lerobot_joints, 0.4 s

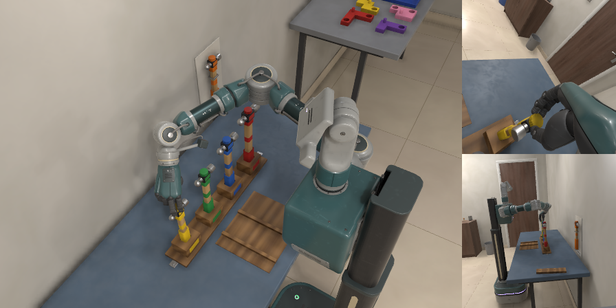R joints 99 17 -100 86 -45 64 112, 455 123 240, -1 4 -100, -58 82 4, 18, tips 11 31 123, 24 62 125, 6 66 125, -10 43 56, -22 42 51. Torso joints 619. Base. Camera -132 639 1304, 40 -54 -74, -83 -55 -4
{"j1.pos": 99.0, "j2.pos": 17.1, "j3.pos": -100.2, "j4.pos": 86.0, "j5.pos": -45.0, "j6.pos": 64.3, "j7.pos": 111.6, "grip.pos": 18, "thumb_x.pos": 11.4, "thumb_y.pos": 31.2, "thumb_z.pos": 123.4, "index_x.pos": 24.0, "index_y.pos": 62.1, "index_z.pos": 124.8, "middle_x.pos": 6.4, "middle_y.pos": 65.6, "middle_z.pos": 125.3, "ring_x.pos": -9.9, "ring_y.pos": 42.9, "ring_z.pos": 55.8, "little_x.pos": -21.7, "little_y.pos": 41.6, "little_z.pos": 51.0, "t1.pos": 619.3, "forward.pos": 0.0, "left.pos": 0.0, "turn_left.pos": 0.0}

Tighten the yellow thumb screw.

{"j1.pos": 103.5, "j2.pos": 21.2, "j3.pos": -105.1, "j4.pos": 94.8, "j5.pos": -49.3, "j6.pos": 49.4, "j7.pos": 130.3, "grip.pos": 3, "thumb_x.pos": 21.9, "thumb_y.pos": 55.3, "thumb_z.pos": 114.3, "index_x.pos": 21.9, "index_y.pos": 50.3, "index_z.pos": 120.8, "middle_x.pos": 5.3, "middle_y.pos": 49.4, "middle_z.pos": 118.2, "ring_x.pos": -10.0, "ring_y.pos": 43.2, "ring_z.pos": 55.6, "little_x.pos": -21.0, "little_y.pos": 40.8, "little_z.pos": 51.7, "t1.pos": 619.3, "forward.pos": -0.1, "left.pos": -0.1, "turn_left.pos": 0.0}
